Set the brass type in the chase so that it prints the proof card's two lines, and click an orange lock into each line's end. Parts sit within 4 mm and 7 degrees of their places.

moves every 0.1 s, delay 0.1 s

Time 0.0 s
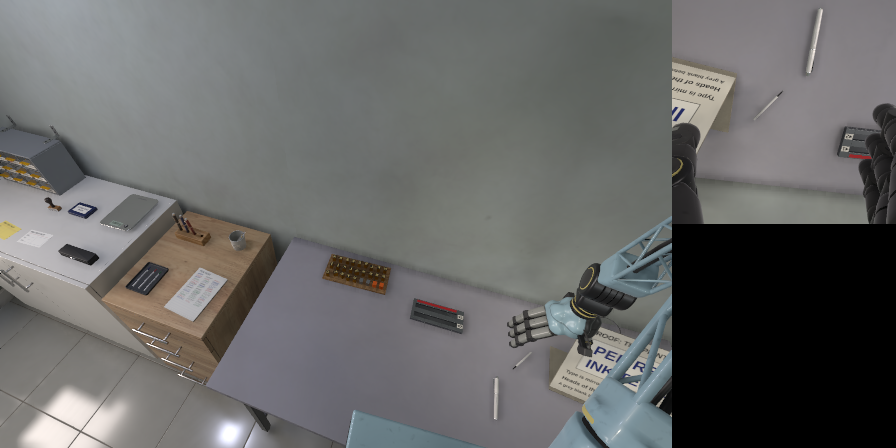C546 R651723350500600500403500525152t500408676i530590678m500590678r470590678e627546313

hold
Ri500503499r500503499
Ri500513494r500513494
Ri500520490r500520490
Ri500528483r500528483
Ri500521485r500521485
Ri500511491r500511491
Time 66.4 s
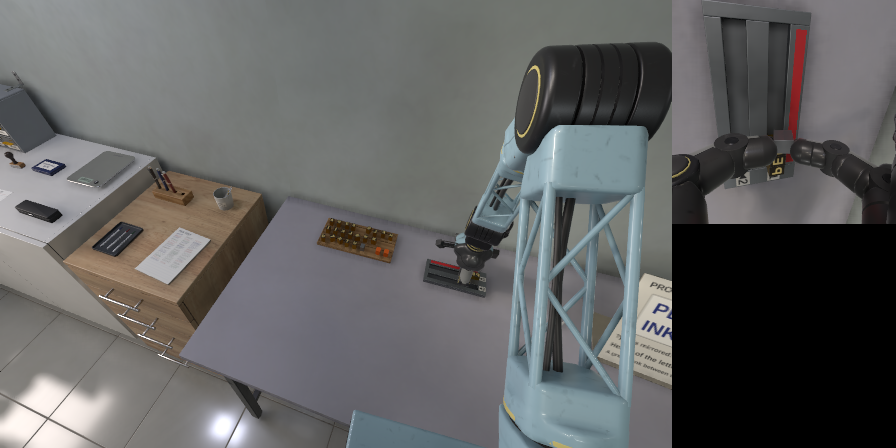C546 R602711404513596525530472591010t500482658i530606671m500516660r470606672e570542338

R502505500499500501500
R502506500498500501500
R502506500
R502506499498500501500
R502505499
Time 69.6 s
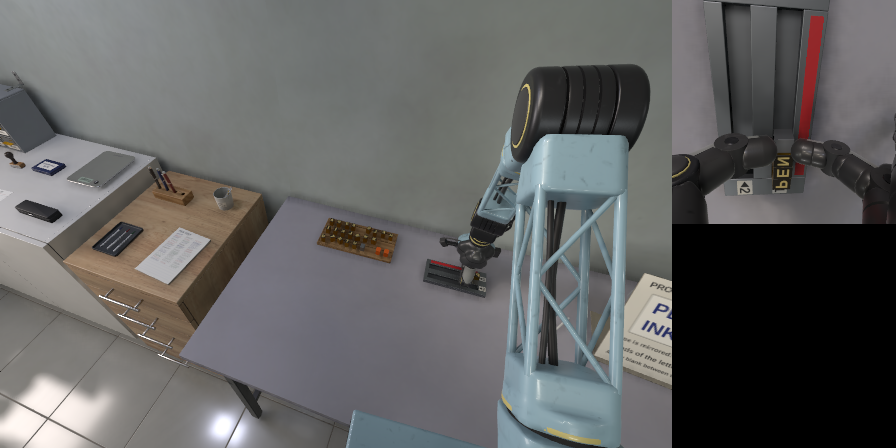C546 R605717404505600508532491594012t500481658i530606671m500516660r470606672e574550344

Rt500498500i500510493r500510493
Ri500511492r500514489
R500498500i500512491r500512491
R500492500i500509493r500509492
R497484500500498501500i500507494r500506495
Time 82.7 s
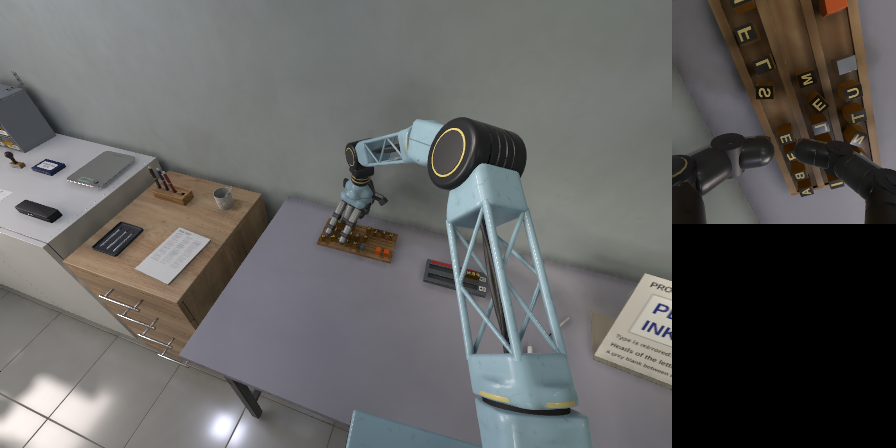C546 R519709454500600499446499416016t500479658i530624657m500519661r470625657e558580363

R495506502501473500500
R499504500501487500500
hold
hold
R500506500500502500500
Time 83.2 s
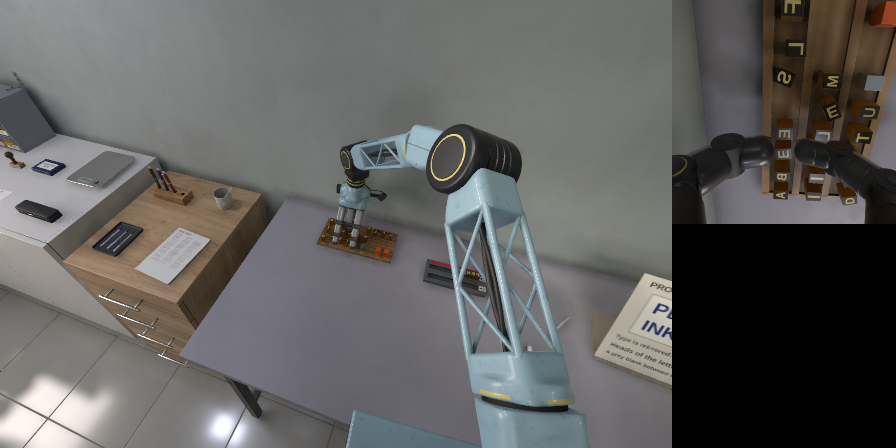C546 R518711455500600500468500405016t500479658i530624657m500519661r470625657e560583364

R500512499500503500500
R500513499
R500509500
R500505500
R500504500
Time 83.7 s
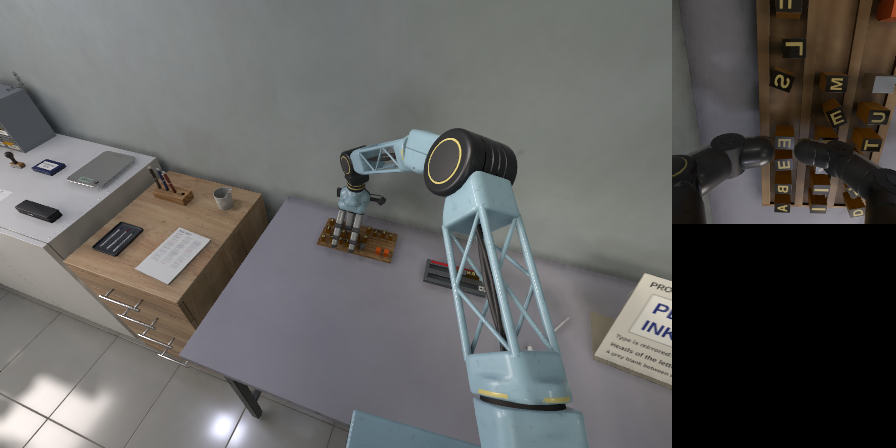C546 R518716455500600500466500406016t500479658i530624657m500519661r470625657e559585365

R500502499
hold
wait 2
R500500500t500503500m500496500
Rt500505500m500494500
R500501500
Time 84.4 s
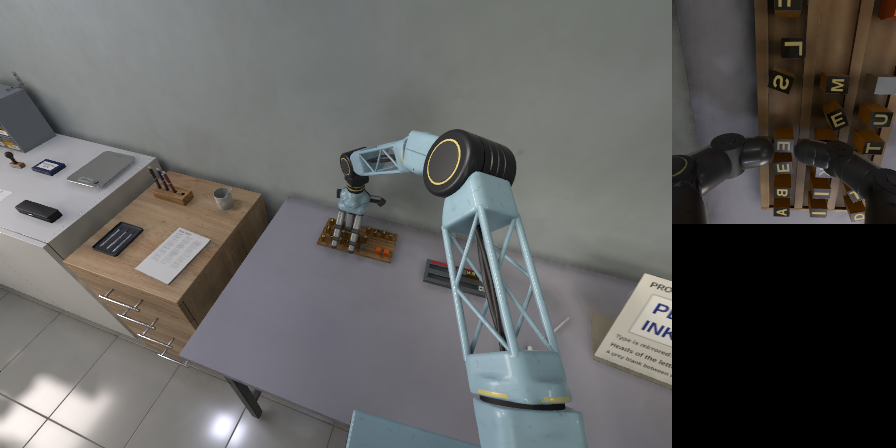C546 R518716455500600500466500406013t500481658i530624657m500517661r470625657e559586365

Rt500501500m500500499
Rt500501499i500499501m500496498
Rt500502497i500494505m500493496r500496503
Rt500504497i500493506m500492496r500492507
Ri500492506r500492506
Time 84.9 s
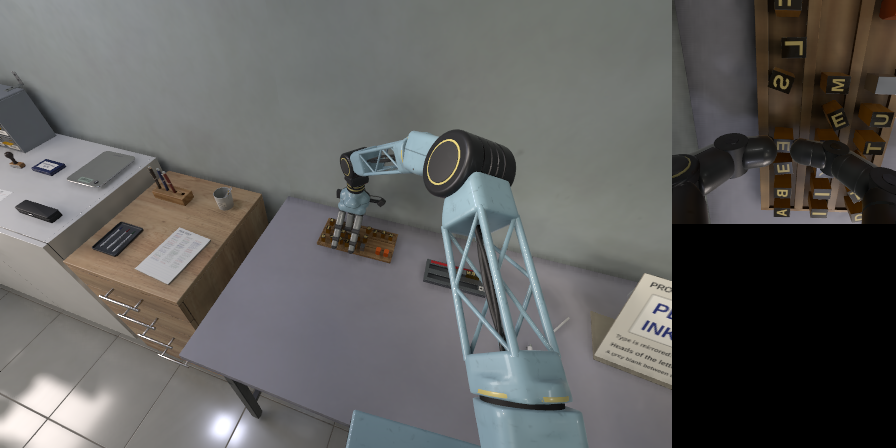C546 R518716455500600500466500406011t500481658i530621660m500515660r470622659e559586365

Ri500492506m500492497r500492506
Ri500492506r500492506
R500496500i500492505r500492505
R500489500t500505497i500492505r500492505
R504479498i500492505r500492505
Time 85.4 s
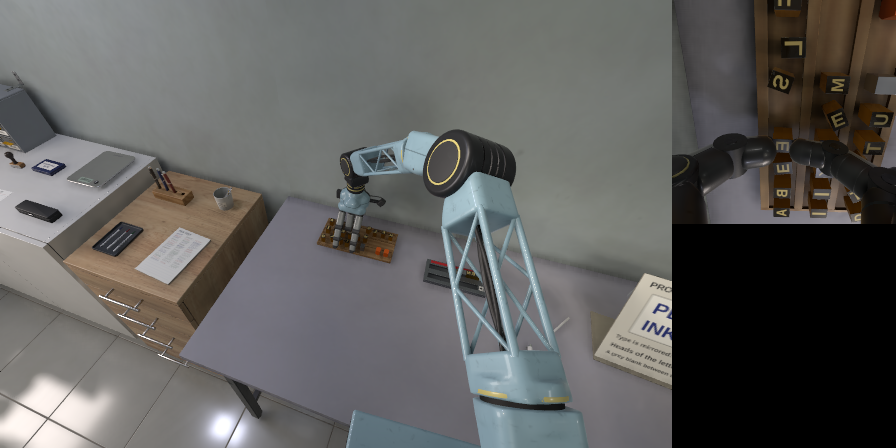C546 R518716455500600500466500406010t500481658i530609669m500515660r470609669e559585365

R511471493501500500500i500492505r500492505
R523469486501500499500i500492504r500492504
R536475477501500499500i500493503r500496502
R545484472502500499500i500495502r500497501
R550491470502500498500i500496502r500497501
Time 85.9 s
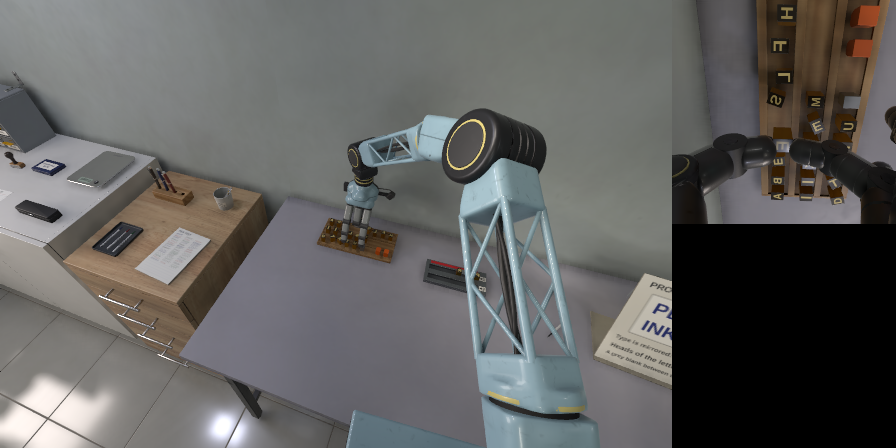C546 R528703448501600502466503406010t500481658i530597675m500515661r470599675e568568357

R550495469501500498500
R549498469501500498500r500497501
R550499469501500498500
R549499469502500498500
R549500469
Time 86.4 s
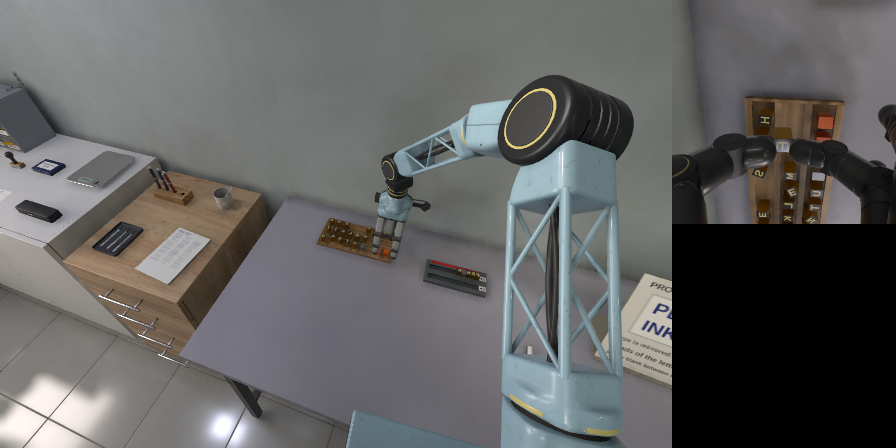C546 R553701433505600506466508406010t500481658i530594676m500515661r470595676e580554346

R549500469501500499500e519480479
R550500469501500498500
R549500469502499498500
R548503469502499498500
R549506470502500498500
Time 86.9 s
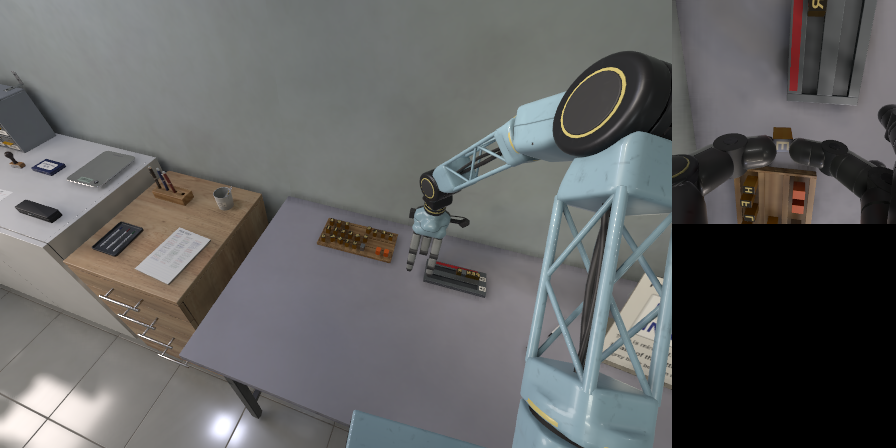C546 R579702417507599510467512406010t500481658i530594677m500515661r470594676e590544335

R542510473
R534514479501500498500
R524517485502500498500
R512517492502500498500
R505511497
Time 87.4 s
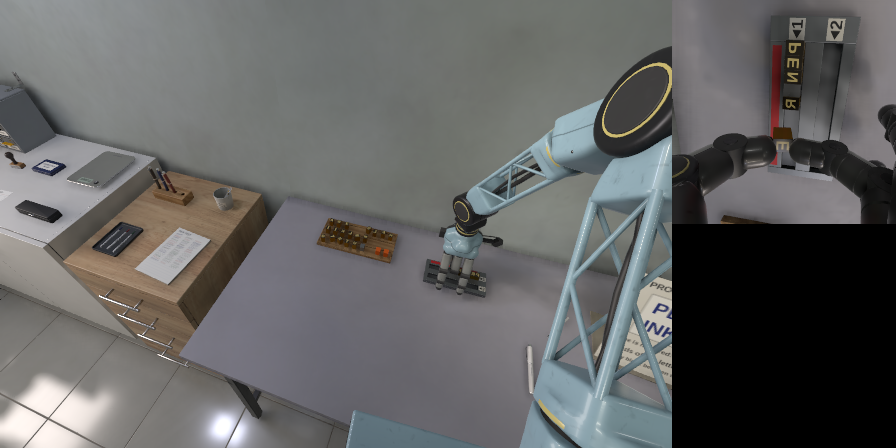C546 R596708406510599514468516407010t500481658i530594677m500515661r470594676e594544333

R501505499501500499500
hold
hold
hold
hold
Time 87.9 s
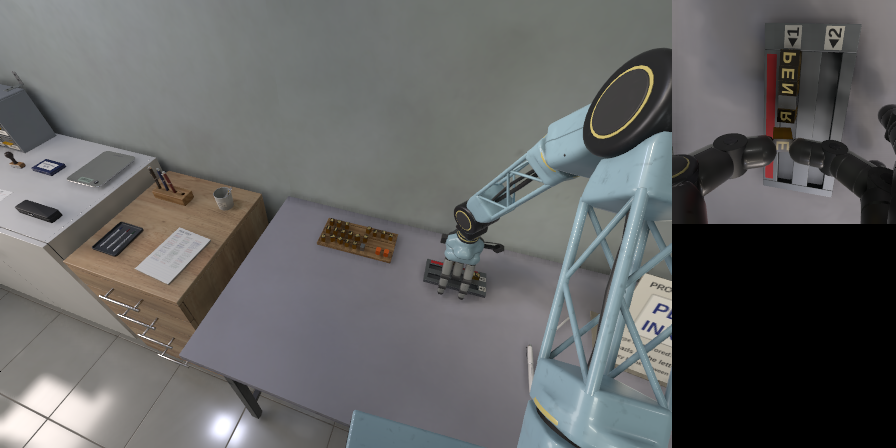C546 R597710406511598515468518407010t500481658i530594677m500515661r470594676e593544334

R500502500499500500500
R500504500498500501500
R500506500498500501500
R500506500498499501500
R499506500498499501500
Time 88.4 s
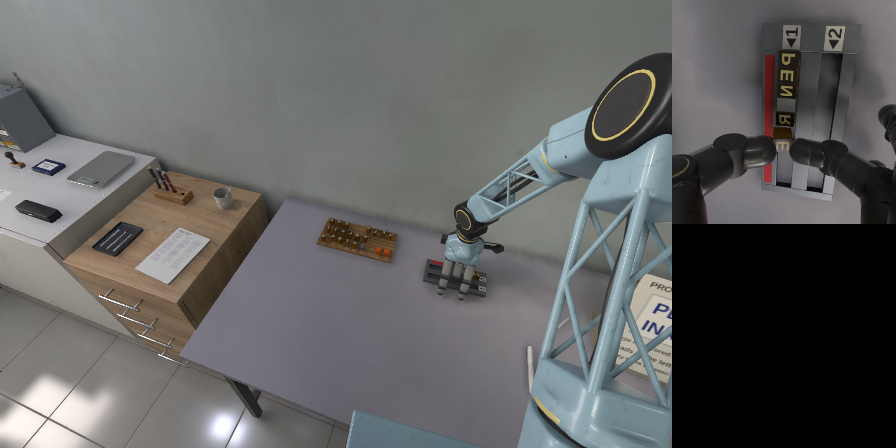C546 R597712406510599512468515406010t500481658i530594677m500515661r470594676e595546335

R500505500
R501504498499500500500
R500503497
R500503497
R501503499498500501500
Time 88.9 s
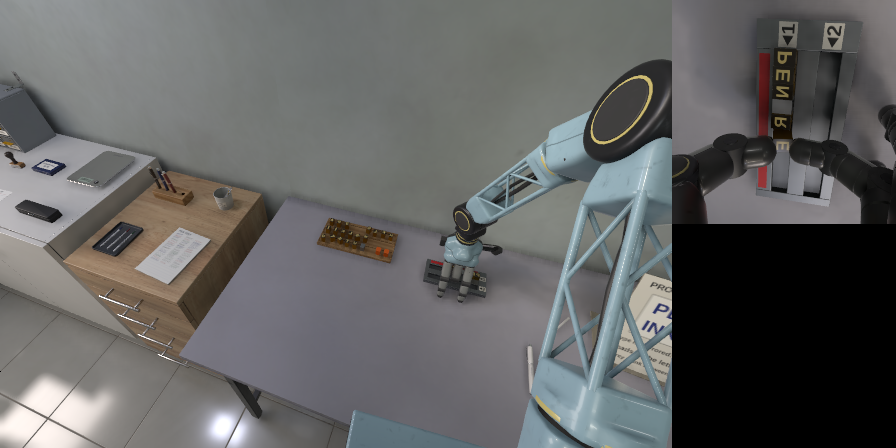C546 R597715405509599511469513406010t500481658i530594677m500515661r470594676e596548336

R502503501495500501500
R503504502493500502500
R502503502492500503500
R503502502493500504500
R502503501494500505500
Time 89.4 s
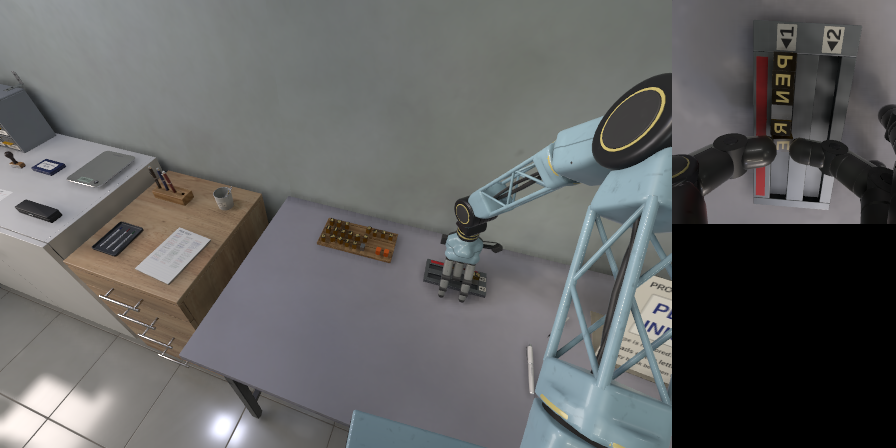C546 R598716406505600500468501405010t500481658i530594677m500515661r470594676e604554337

R502502501
R501502500499500502500
hold
hold
R500500500
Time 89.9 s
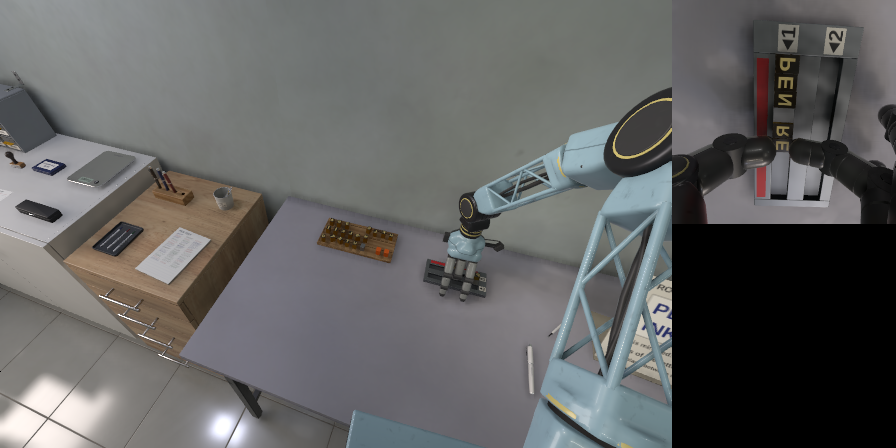C546 R598716406502600497468498405010t500481658i530594677m500515660r470594676e608556337

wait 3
Rt500504498m500495498
Rt500501499m500498499
Rt500499500m500501500
hold
Rt500498500m500502500
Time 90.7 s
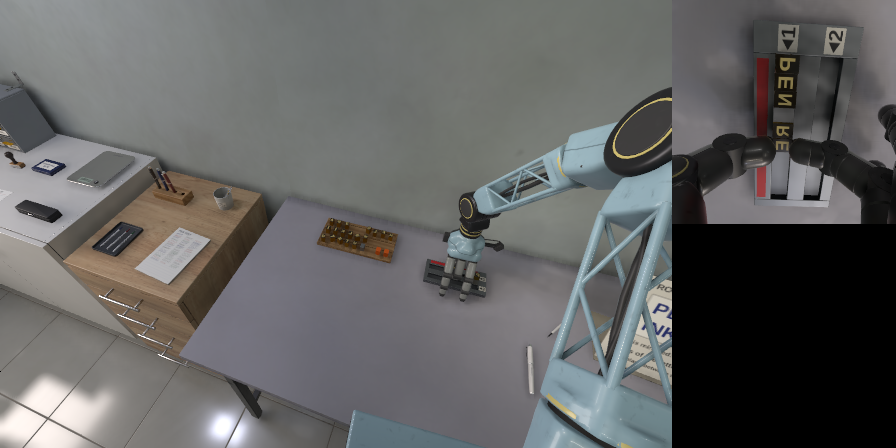C546 R598716406502600497468498405011t500481658i530594677m500515660r470594676e608556337

hold
Rt500498500i500513494m500503500r500513494
Rt500499500i500517491r500520489
R500499500i500521487r500519488
R499493500i500517487r500515489
R497486501t500501500i500513490r500512491
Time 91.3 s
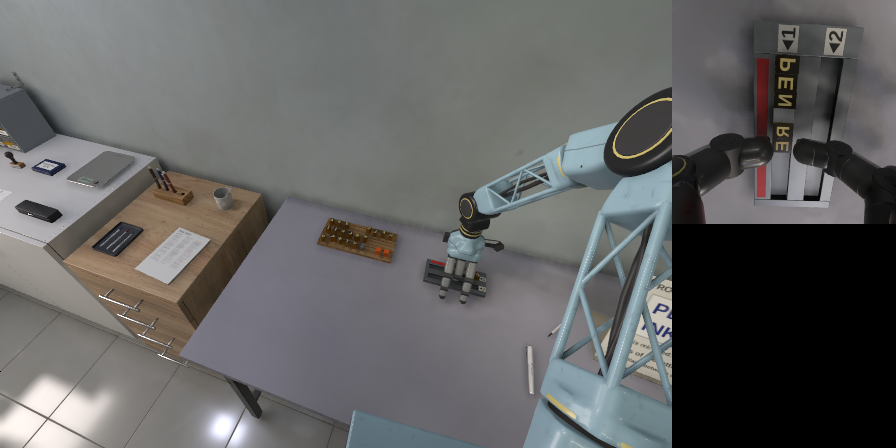C546 R598716406502600497468498405016t500479658i530613666m500518660r470613666e608555337

R490479507i500508493
R481477514r500504496
R470480523i500502498r500501499
R462486528501500501500
R458492532r500501499
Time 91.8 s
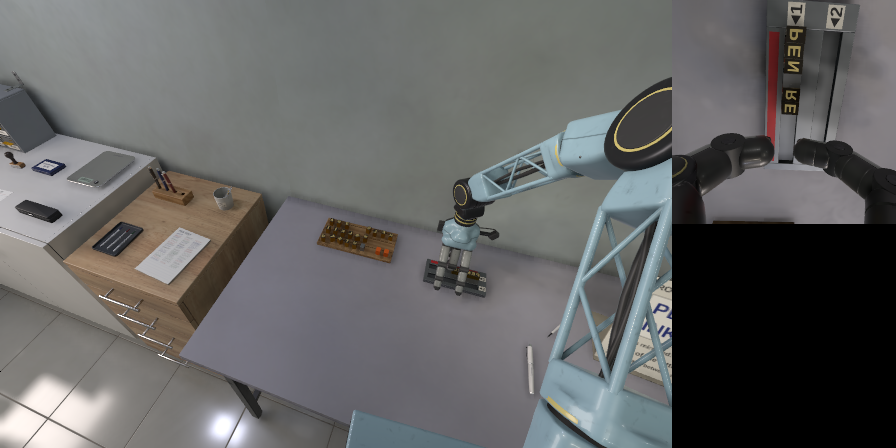C546 R589706413502600497468498405016t500480658i530624657m500518660r470624658e602553338

R457496533
R456498533
R456500532
R457501532501500500500
R457502532
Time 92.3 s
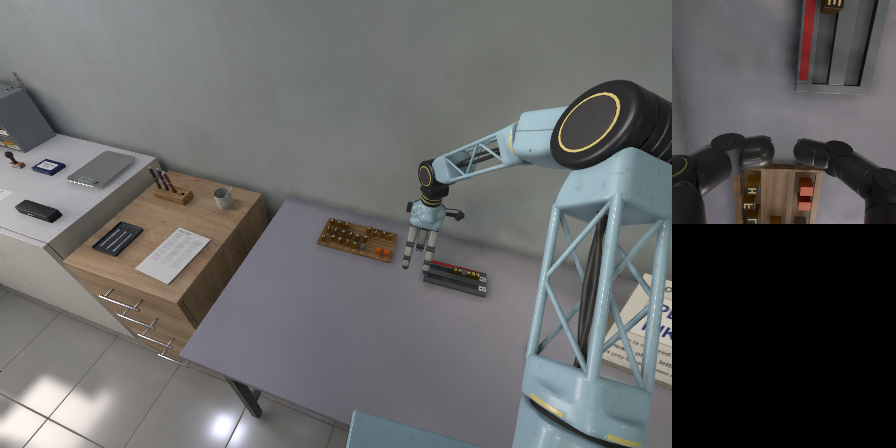C546 R567705429501600497468498405016t500480658i530624657m500518660r470624657e590560348

R458503531502500501500
R461505529
R468507524
R474510520
R484511513
